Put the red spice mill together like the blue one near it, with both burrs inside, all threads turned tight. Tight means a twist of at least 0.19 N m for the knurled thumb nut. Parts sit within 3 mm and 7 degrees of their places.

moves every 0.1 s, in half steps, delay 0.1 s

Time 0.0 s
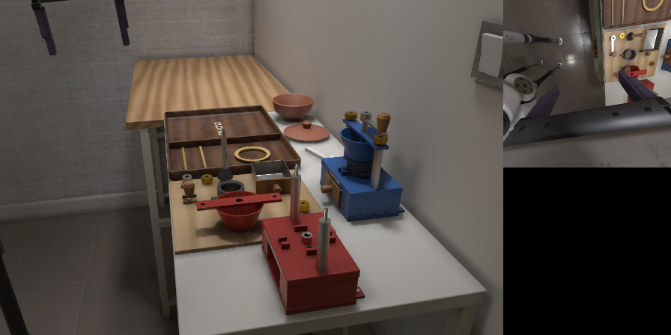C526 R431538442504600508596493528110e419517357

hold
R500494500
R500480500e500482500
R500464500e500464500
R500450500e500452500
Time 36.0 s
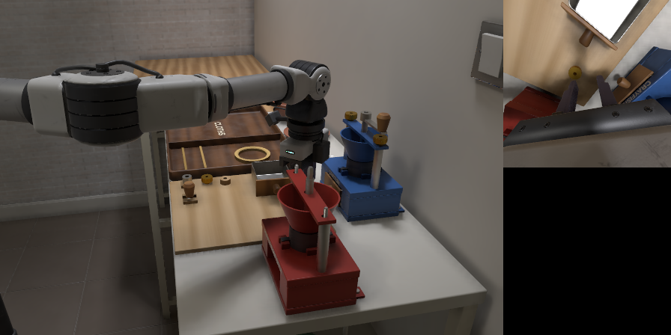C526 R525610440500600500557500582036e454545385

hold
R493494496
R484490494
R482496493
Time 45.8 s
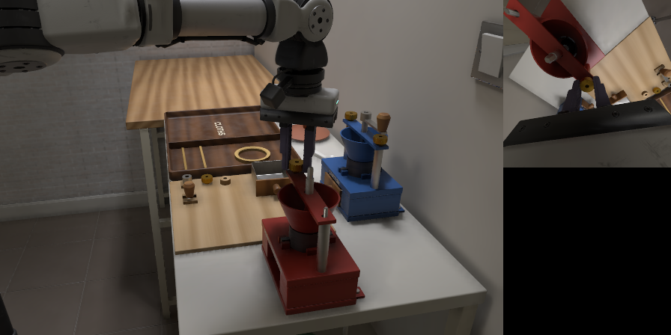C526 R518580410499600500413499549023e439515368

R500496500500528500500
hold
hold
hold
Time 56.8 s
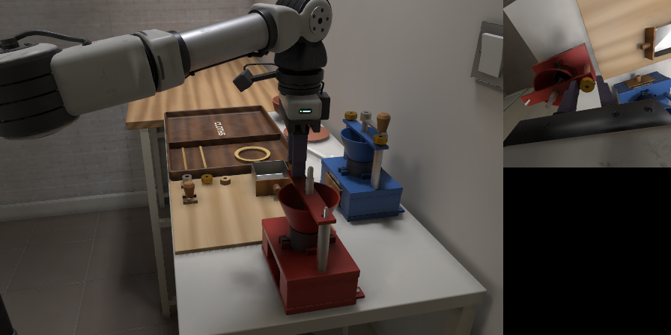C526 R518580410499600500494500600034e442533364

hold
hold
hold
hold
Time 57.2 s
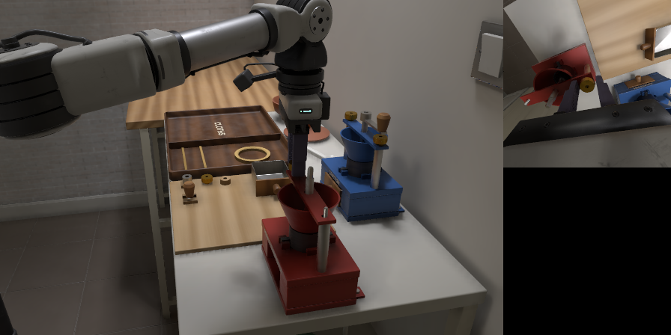C526 R518580410499600500494500600024e441533364

hold
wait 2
R500500500500546500500
R500500500500590500500
R500500500500610500500
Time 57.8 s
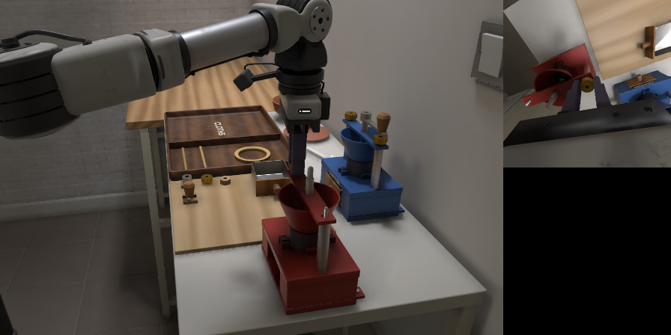C526 R518580410499600500515500599024e441532364

R500500500500612500500e500500500
R500500500500614500500
R500500500500614500500
R498500499500612500500
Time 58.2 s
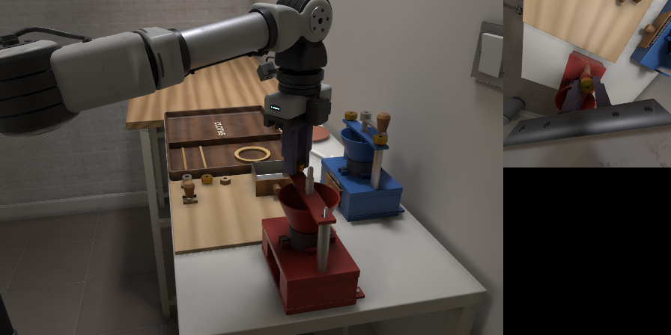C526 R518580410499600500581500558024e441531364

R498500499500612500500
R498500499500614500500
R498500499500614500500
R498500499500612500500
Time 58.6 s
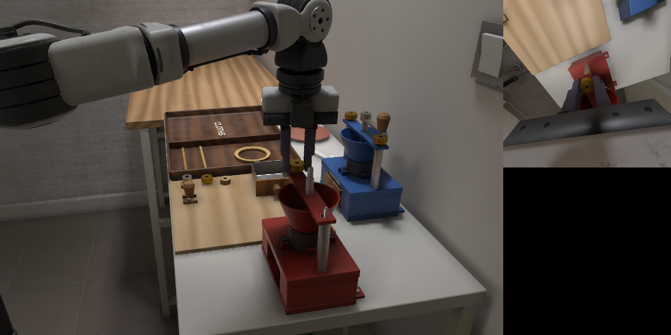C526 R518580410499600500598501482024e441529364

R498500499500612500500
R498500499500614500500
R498500499500614500500
R498500499500612500500
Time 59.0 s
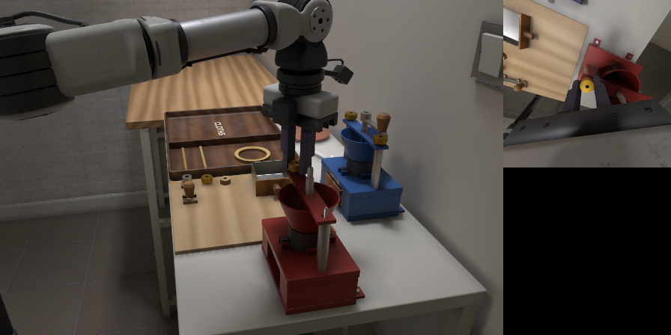C526 R518580410500600500555500416024e441527364

R497500500500612500500
R497500500500614500500
R497500500500614500500
R497500500500612500500
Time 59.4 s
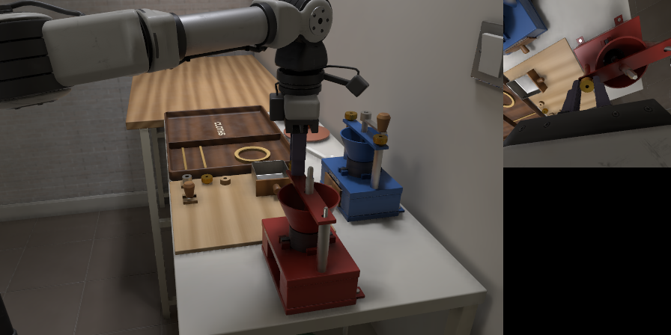C526 R518580410500600500478500403024e440524365

R497500500500612500500
R497500500500612500500
R497500500500612500500
R499500502500612500500
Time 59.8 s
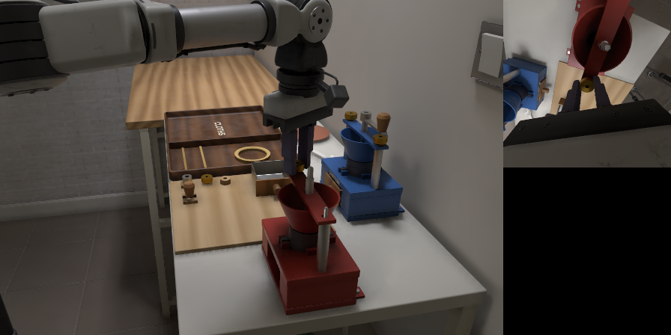C526 R518580410499600500414499448024e439521366

R499500502500614500500
R499500502501614498500
R499500502501606498510
R499500502500568500500
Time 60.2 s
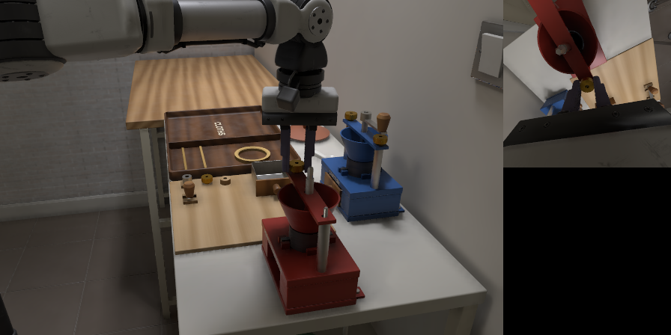C526 R518580410499600500403499526024e439517367

hold
R500500500500504500500
hold
hold
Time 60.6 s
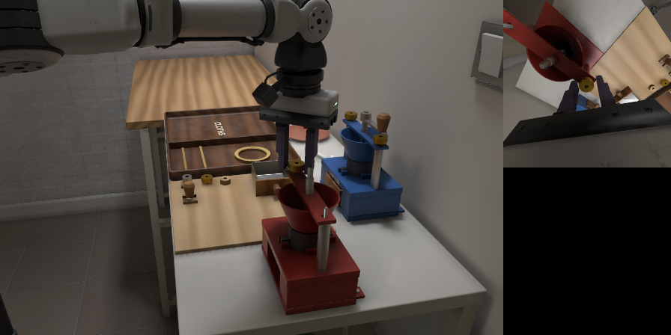C526 R518580410499600500411499545034e439516367

hold
R500500500500454500500
R500500500500410500500
R500500500500390500500
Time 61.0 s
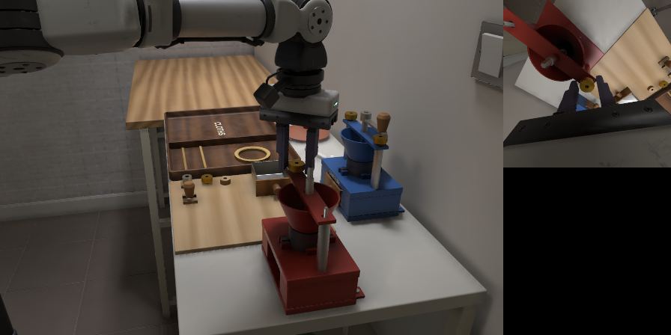C526 R518580410499600500403499526034e439518367

R500500500500388500500
R500500500500386500500
R500500500500386500500
R500500500500388500500
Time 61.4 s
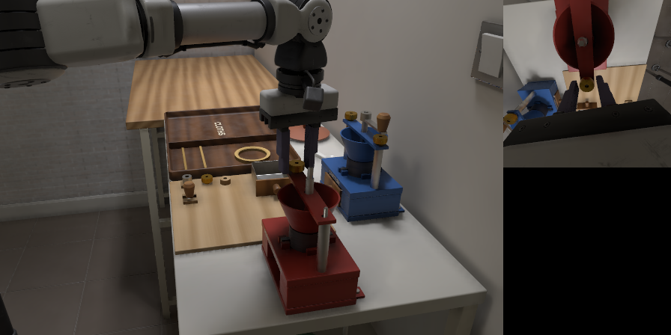C526 R518580410499600500414499448034e440521365

R500500500500388500500
R500500500500388500500
R500500500500388500500
R500500500500386500500
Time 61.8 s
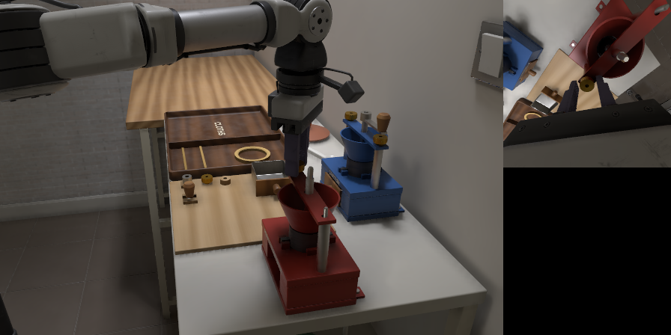C526 R518580410499600500477500403034e440524365

R500500500500386500500
R500500500500388500500
R500500500500388500500
R502500501500386500500
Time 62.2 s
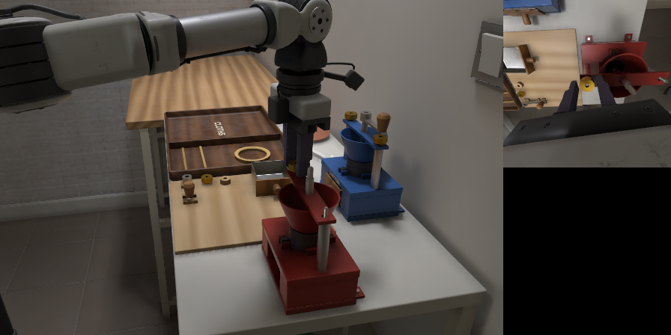C526 R518580410499600500555501416034e440527364

R500502500500386500500
R500500500500388500500
R500500500500388500500
R500500500500388500500
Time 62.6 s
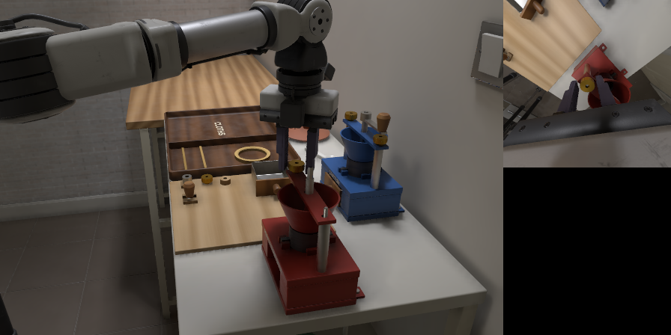C526 R518580410499600500598501482034e441529364

R500500500500386500500
R500500500500386500500
R500500500500388500500
R500500500500388500500
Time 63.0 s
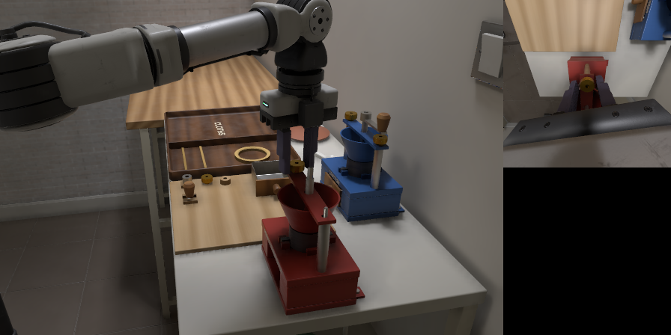C526 R518580410499600500581500559034e441531364

R502500501500388500500
R502500501500386500500
R500500500500394500500
R500500500500432500500
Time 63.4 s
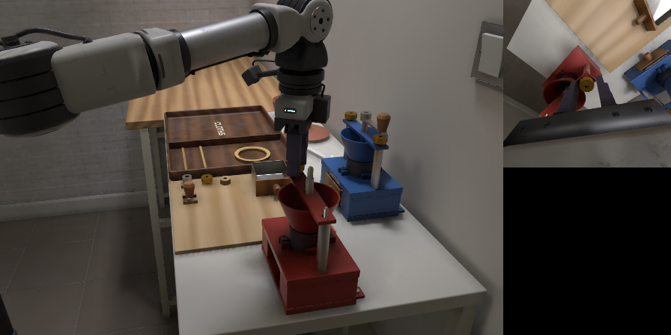C526 R518580410499600500514500599034e442533364

hold
R500500500500496500500
R500500500500500500466
hold
hold
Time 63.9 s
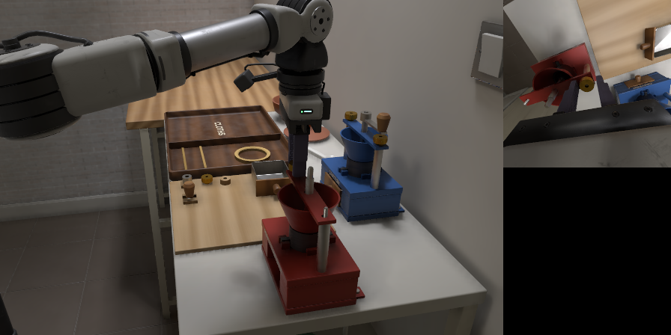C526 R518580410499600501494499600034e442533364

hold
hold
hold
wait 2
R500500500500544500500
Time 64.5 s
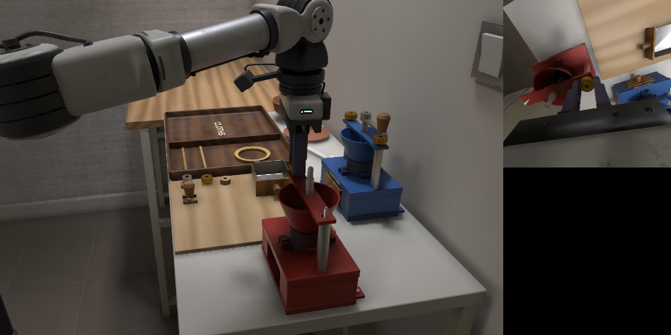C526 R518580410499600500494499600024e442533364

R500500500500588500500
R500500500500610500500
R500500500500612500500e502498501
R499500502500614500500
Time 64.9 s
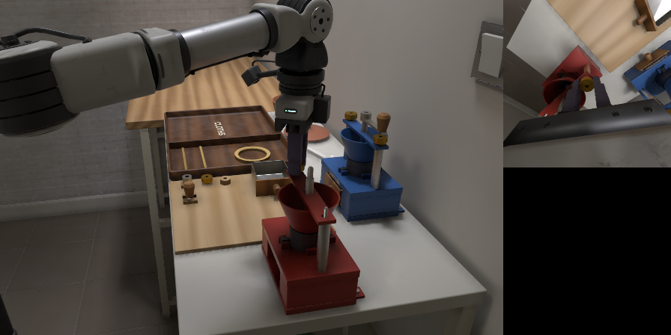C526 R518580410500600500551500586024e441532364

R499500502500614500500
R499500502500612500500
R500500500500612500500
R502500501500614500500
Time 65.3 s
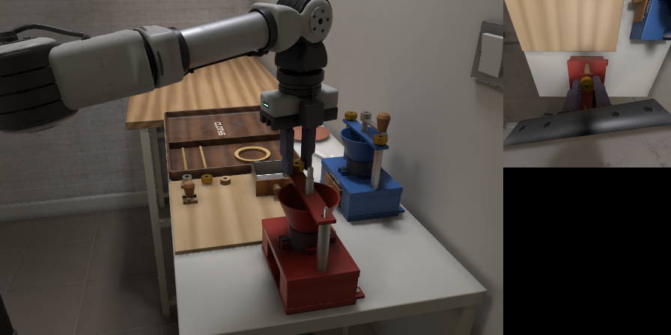C526 R518580410500600500597500523024e441530364

R502500501500614500500
R502500501500612500500
R502500501500612500500
R502500501500614500500
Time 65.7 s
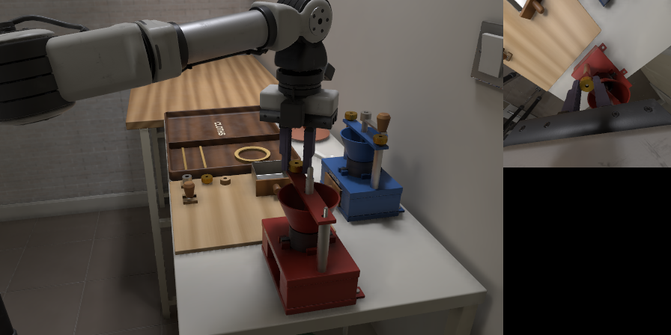C526 R518580410499600500584500446024e441528364

R502500501500614500500
R502500501500612500500
R502500501500612500500
R502500501500614500500
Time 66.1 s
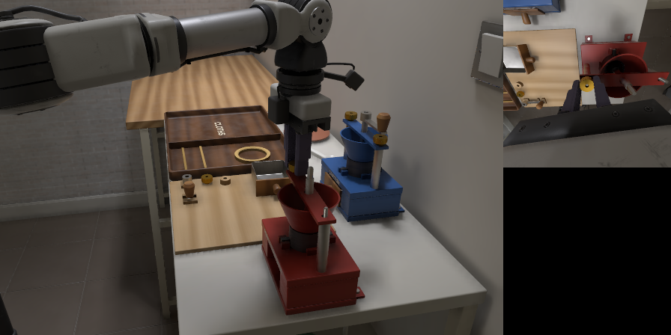C526 R518580410499600500519500402024e440526365

R503500500500614500500
R503500500500612500500
R503500500501612498500
R503500500500614497500
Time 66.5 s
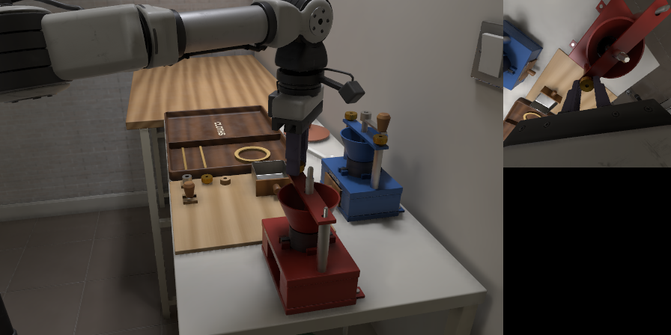C526 R518580410499600500442499418024e440523365

R503500500498614499500
R503500500500612500500
R503500500500612500500e497488503
R501498498500614500500
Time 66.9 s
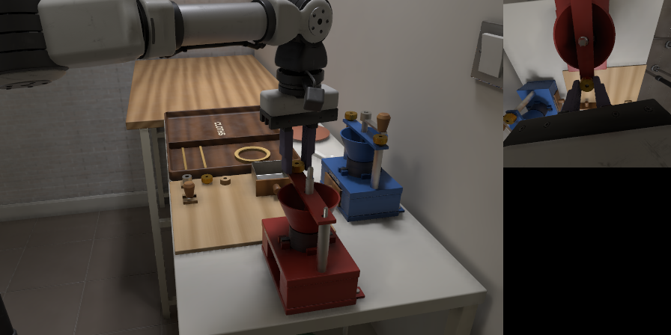C526 R518580410499600500401499485024e439519366

R501498498500606500510
R501498498500568500500
R501498498498528499500
hold
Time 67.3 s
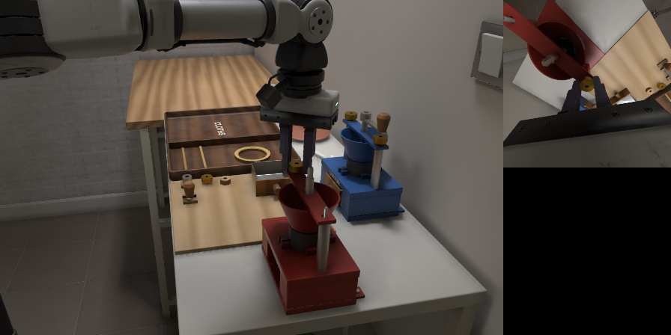C526 R518580410499600500410499544025e439517367

R500500500
hold
hold
hold
R500500500502454501500
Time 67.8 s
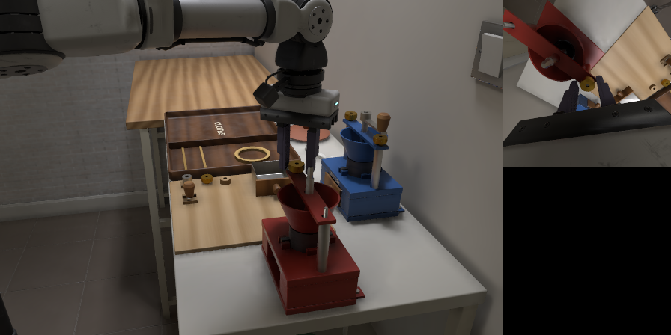C526 R518580410499600500411500545034e439517367

R500500500502410501500
R500502500500388500500
R500500500498388499500
R499500502500388500500
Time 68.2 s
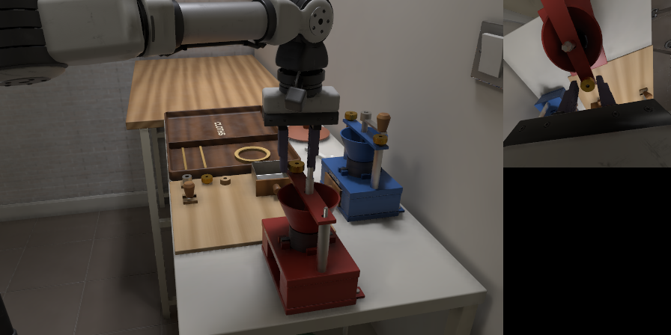C526 R518580410500600500403500476034e440520366

R500500500500388500500
R500500500500386500500
R500500500500386500500
R500500500500388500500
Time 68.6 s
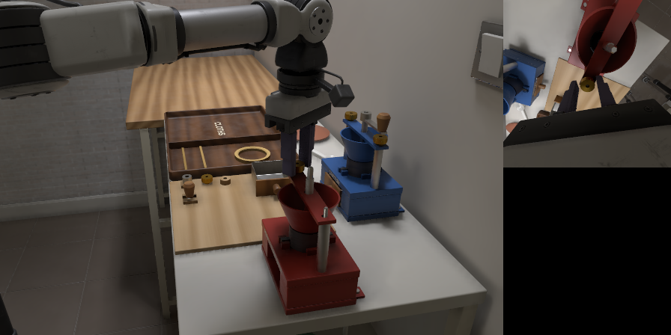C526 R518580410499600500450500413034e440523365

R501500498500388500500
R500502500500386500500
R500502500500386500500
R500500500500388500500
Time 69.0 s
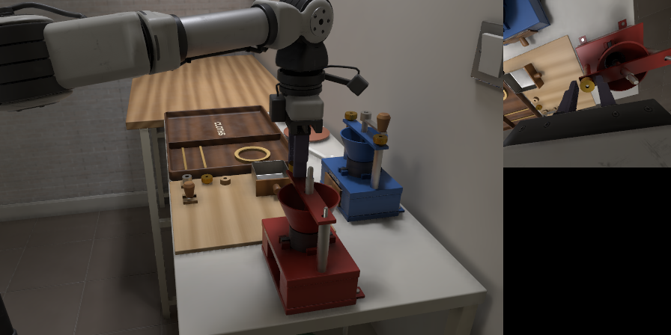C526 R518580410499600500528501404034e441526364

R500500500500388500500
R500500500500388500500
R500500500500386500500
R500500500500386500500
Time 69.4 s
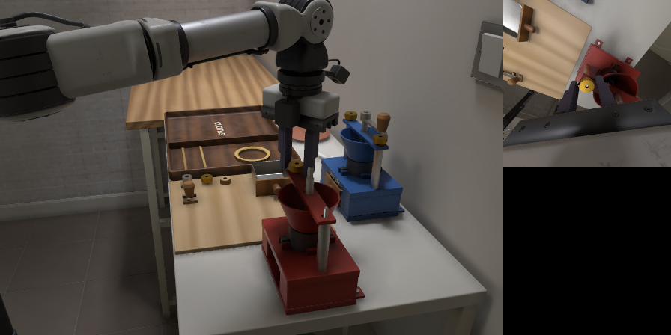C526 R518580410499600500589501454034e441529364

R499500502500388500500
R500500500500388500500
R500500500500386500500
R500500500500386500500
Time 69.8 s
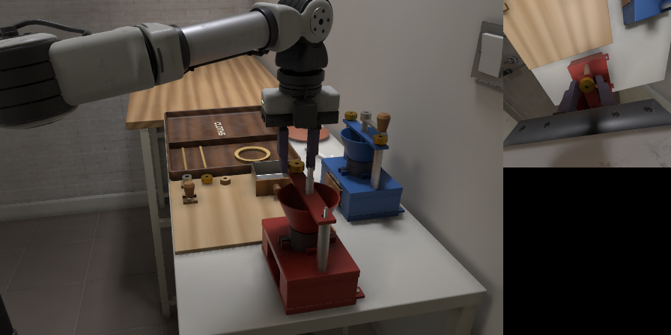C526 R518580410499600500595501532034e441531364

R500500500500388500500
R500500500500388500500
R500500500500388500500
R500500500500386500500
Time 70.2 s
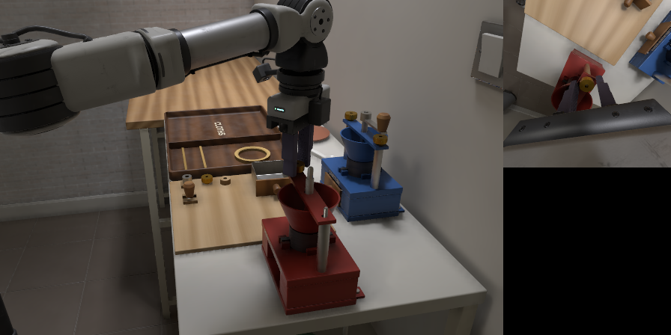C526 R518580410499600500542500591034e442532364

R500500500500394500500
R500500500500432500500
hold
R500500500500496500500
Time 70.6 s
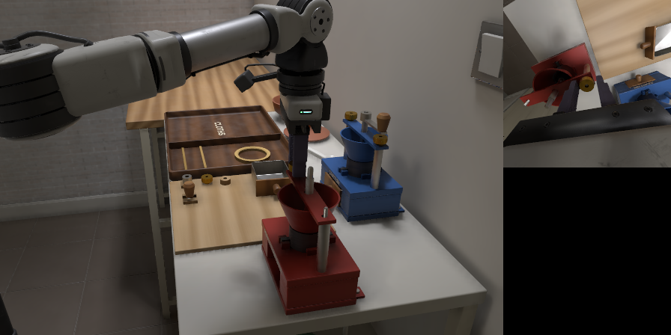C526 R518580410499600500493500600034e442533364

R500500500500500500466
hold
hold
hold
hold
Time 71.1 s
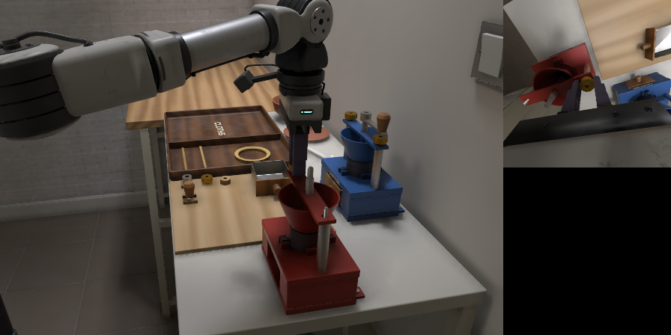C526 R518580410499600500493500600024e442533364

hold
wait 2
R500500500500544500500
R500500500500588500500
R500500500500610500500e500500500
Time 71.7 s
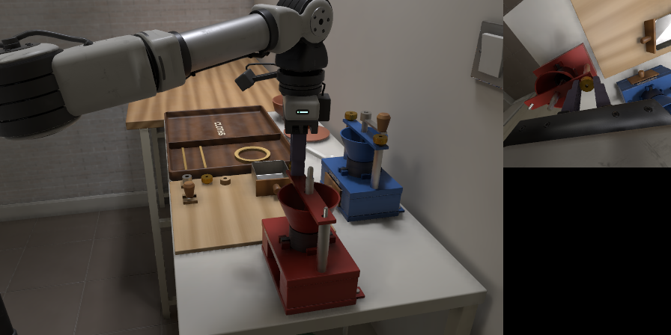C526 R518580410500600500523500597024e441532364

R499500502500612500500
R499500502500614500500
R499500502500614500500
R500500500500614500500
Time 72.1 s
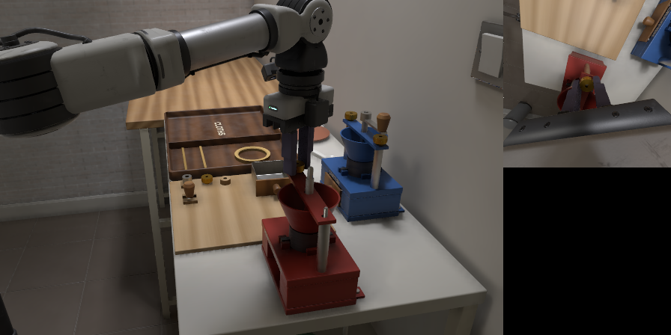C526 R518580410500600500586500551024e441532364

R500500500500612500500
R502500501500612500500
R502500501500612500500
R502500501500614500500
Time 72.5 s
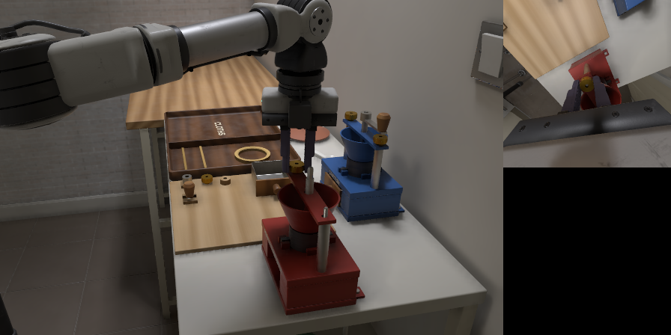C526 R518580410500600500596500474024e441530364

R502500501500614500500
R502500501500614500500
R502500501500612500500
R502500501500612500500
